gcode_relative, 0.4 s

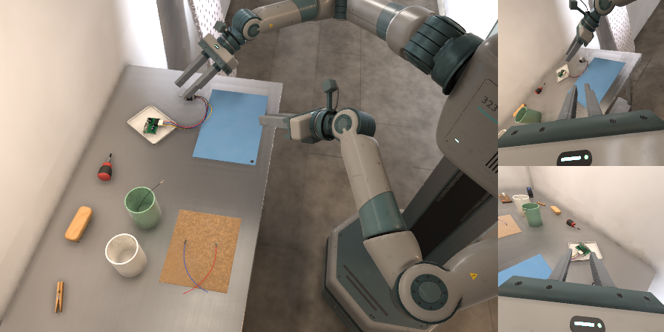R 505 -694 1014, 88 -1 -48, -2 -100 -1, 44. L 414 -409 1083, 22 -81 -54, -94 -2 -34, 19. Camera 834 91 1851, -32 -45 -83, -81 58 0

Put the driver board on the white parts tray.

M2
